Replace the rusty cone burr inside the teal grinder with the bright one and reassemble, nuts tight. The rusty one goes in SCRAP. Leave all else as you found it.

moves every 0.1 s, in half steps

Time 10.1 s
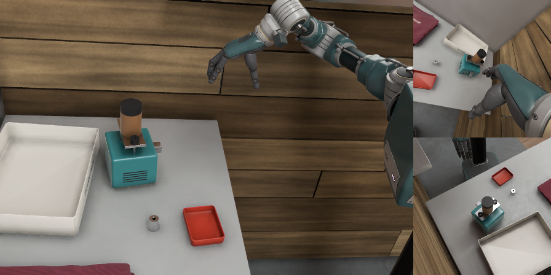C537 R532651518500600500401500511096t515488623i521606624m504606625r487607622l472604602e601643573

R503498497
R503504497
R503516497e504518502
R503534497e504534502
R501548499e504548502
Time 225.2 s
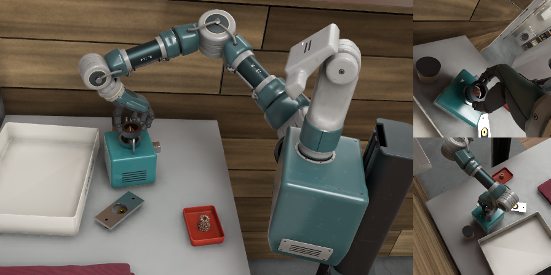C537 R467696520500600500591500542050t514510624i524575626m506574625r489543556l478542551e519627532

R503530497
R501526499
R501520499
R503514497
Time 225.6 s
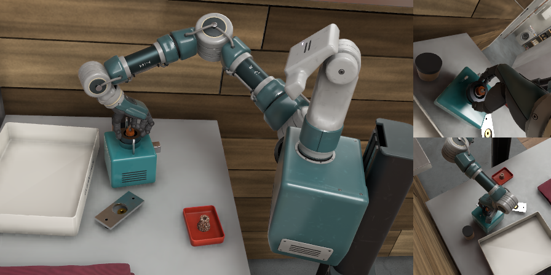C537 R467701521500600500591500542050t514509624i524574625m506573625r489543556l478542551e518630532

R503506497
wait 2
R503502497t501513499i499494499m500495499
R503500497t501500500i500499500m500499500
R503498497t500499500i500501500m500501500
Rt500499500i500502500m500502500
Rt500499500i500503500m500503500
Rt500498500i500503500m500503500
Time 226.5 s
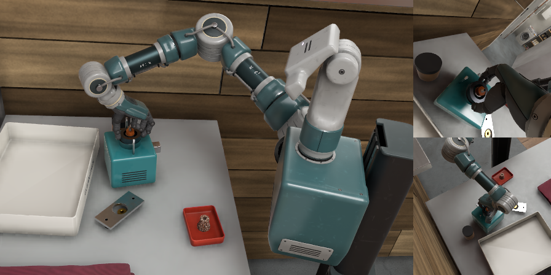C537 R467701521500600500591501542055t515506624i524576625m506575625r489543556l478542551e518630532

Rt500493500i500511500m500512500r500498503l501499503
Rt500495500i500511500m500512500r501497504l500499503
Rt500499500r500498507l501498505
Rt500503500r500499505l500499502
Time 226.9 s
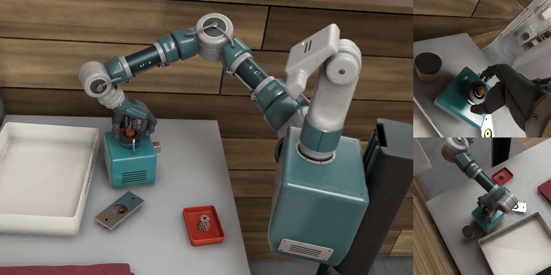C537 R467701520500600500591501542072t514501624i524588625m506588625r490540561l478541554e518630532

Rt500504500r500500504l501498503
Rm501501500l501499503
R501494499r500500502l501499503
R501484499i500501500r500500502
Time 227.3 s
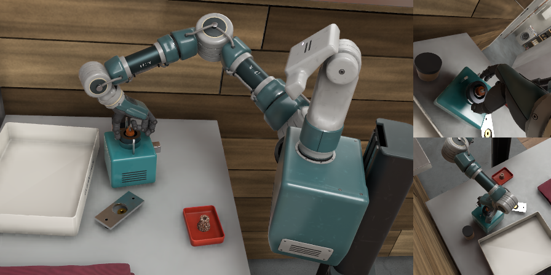C537 R467701521500600500591501542069t515504624i524588625m506589625r490540565l479539558e518630532

R500466497l500500502
R502452496
R502446493501502499500
R500452486501508499500e499478487
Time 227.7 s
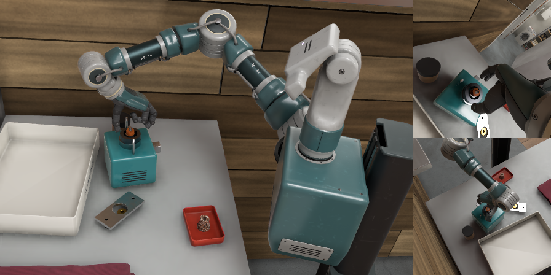C537 R467693520500600500591500542070t515504624i524589625m507589625r490540566l479539560e520627532

R498468469500520500500
R498488446500534500500
R499516421501550499500
R497540401501564499500
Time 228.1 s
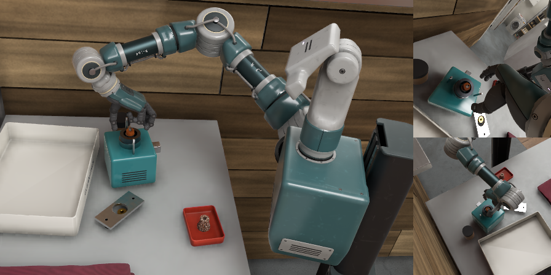C537 R467689513500600500596500526070t515504624i524589625m507589625r490540566l479539560e517625528

R497566387501572499500
R497584384500576500500e467538479
R499594388500574500500e471542484
R498592400500568500500e476556495
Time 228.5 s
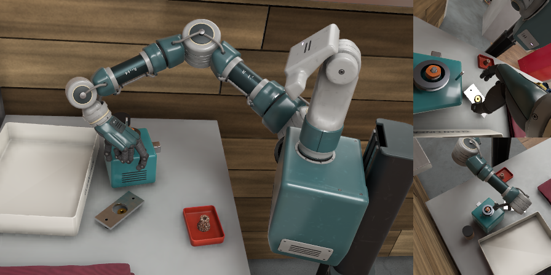C537 R465705489500600501596500472070t515504624i524589625m507589625r490540566l479539560e510632523

R499582418500554500500e483558502
R500570439499540501500
R501552460499524501500
R502536479499514501500
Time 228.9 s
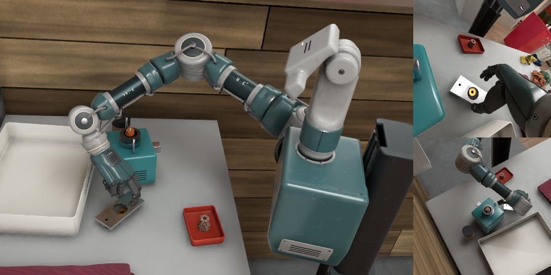C537 R465719477500600501584500446070t515504624i524589625m507589625r490540566l479539560e506641523

R502518490
R503508497
hold
hold
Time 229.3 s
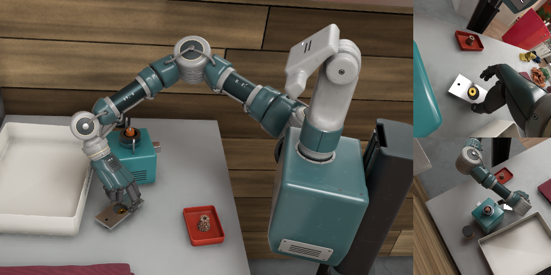C537 R465723475500600501582500443070t515504624i524589625m507589625r490540566l479539560e506643523

hold
R501504499
R503510500500498500500
R503522500
R501532499t500504500i500497500m500497500
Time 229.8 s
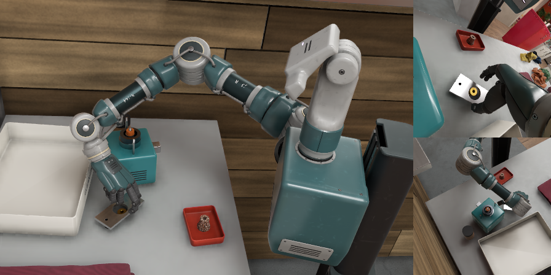C537 R465724475500600500582500443070t515504624i524589625m507589625r490540566l479539560e506644523

R503536497t500506500i500495500m500495500
R501530499i500495500m500495500
R501518499t500505500i500495500m500495500
R501510499t501500500i500495500m500495500
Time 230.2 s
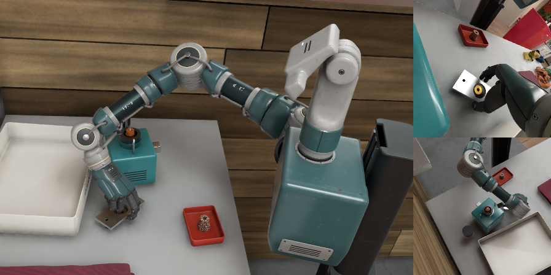C537 R465731475500600500583500444059t515510624i524583625m507584625r490540566l479539560e505647523

Rt500499500i500495500m500495500
Ri500495500m500495500
Ri500495500m500495500
Rt500502500i500499500m499500500
